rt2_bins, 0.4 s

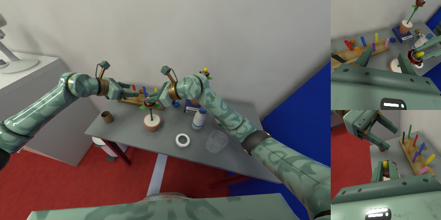R 488 46 246, 32 79 -53, 93 -38 1, 17. L 554 134 242, 51 -65 -56, -79 -62 0, 73. Base. Camera 129 -5 585, 65 -4 -76, -6 -100 0

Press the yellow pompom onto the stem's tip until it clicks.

0 128 128 137 128 128 128 231 128 128 128 128 128 128 87 128 128 128
